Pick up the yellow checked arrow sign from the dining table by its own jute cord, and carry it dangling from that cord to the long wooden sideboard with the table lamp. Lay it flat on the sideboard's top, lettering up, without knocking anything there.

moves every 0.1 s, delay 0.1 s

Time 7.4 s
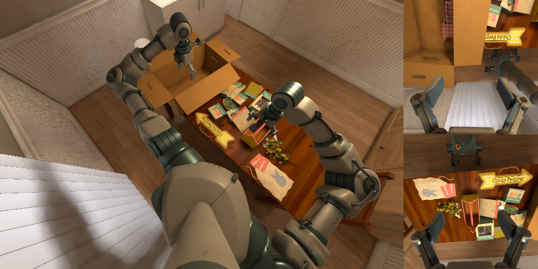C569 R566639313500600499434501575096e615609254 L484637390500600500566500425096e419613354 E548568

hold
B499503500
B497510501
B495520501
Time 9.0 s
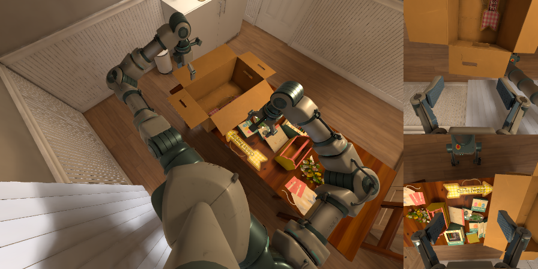C569 R566639314500600499434501575096e615609254 L483638390500600500566500425096e420613354 E548568

B486554504
B487547503
B489540502
B492532502
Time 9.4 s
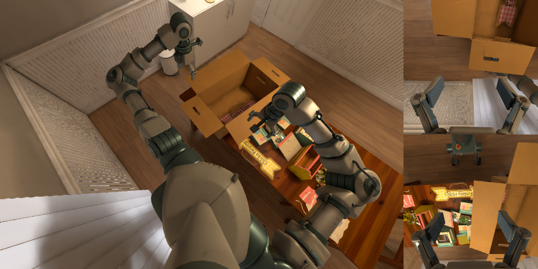C569 R568639312501600499434501575096e617609251 L485638388500600500566499425096e422613352 E548568

B494524502
B496514501
hold
hold
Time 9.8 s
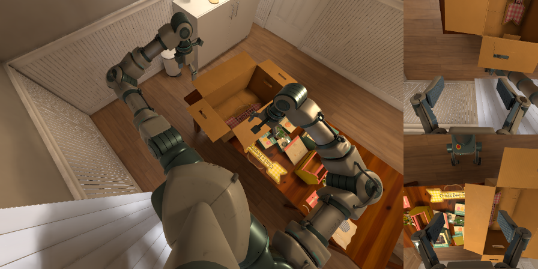C569 R569639311501600499434501575096e619609250 L486638388500600500566500425096e423612351 E548568

hold
hold
hold
hold
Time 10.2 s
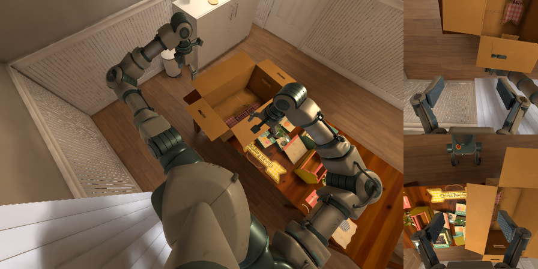C568 R567639313500600500434500575096e614609254 L484637389500600500566500425096e419613354 E548568

hold
hold
hold
hold
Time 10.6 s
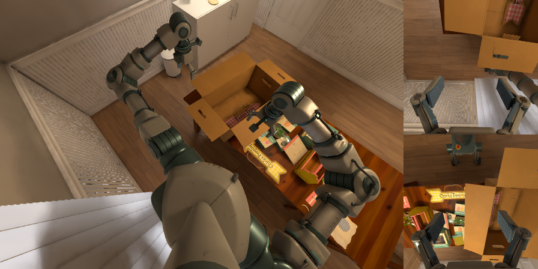C569 R566639314500600499434501575096e615609254 L484638390500600500566500425096e420613353 E548568

R506510493500494500460e504497495
R513523489500488500460e512494484
R519533486501483500460e515499480
R522539485501479500460e516515479 L500498498
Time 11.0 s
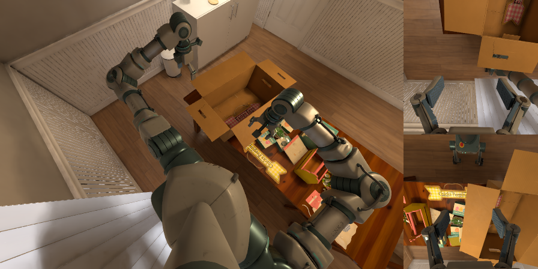C569 R571648310501600499423501563061e620607247 L484637390500600500566500425096e420613354 E548568

R523542484500478501472e514524480 Le500499500
R523544483500478500500
R523543484500477500500
R523543484500477500500
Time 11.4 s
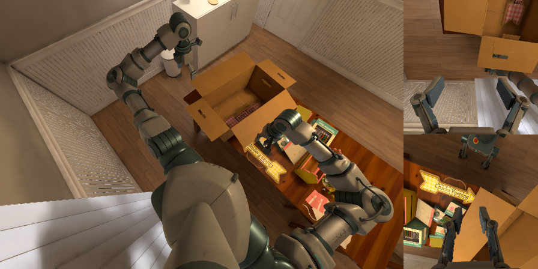C569 R581668304500600499406500534033e626619237 L483637390500600500566500425096e419613354 E548568

R523543484500478500500
R522543484501478500500
R521544485501477499500
R520545486500477499500
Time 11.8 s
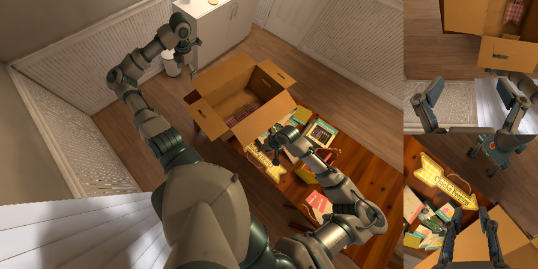C569 R590688298500600500400500500033e629629227 L483637390500600500566500425096e419613354 E548568

R518546487500478500500
R516547489501479500500
R513548491501481499500
R511549492500483499500
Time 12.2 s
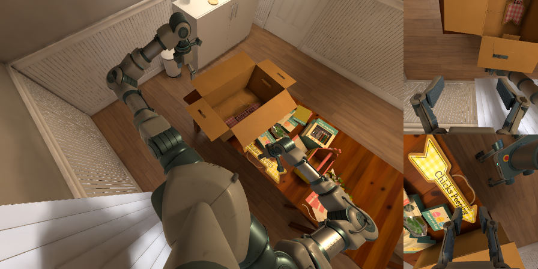C568 R597709294500600500405500469033e628638221 L483637390500600500566500425096e419613354 E548568

R508550493500483500500
R506550495501483500500
R505550496501484500500
R504548496501485500500
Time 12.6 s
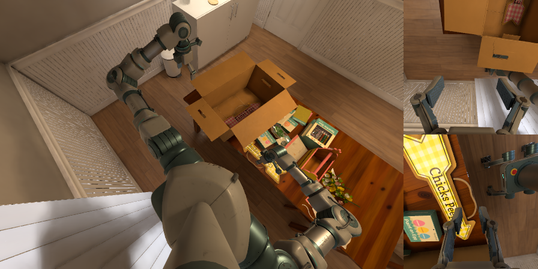C568 R601732292500600499416499446033e625648221 L483637390500600500566500425096e419614354 E548568

R503541497501487500500e490516508
R503531498501490499500
R501516499501494499500
hold
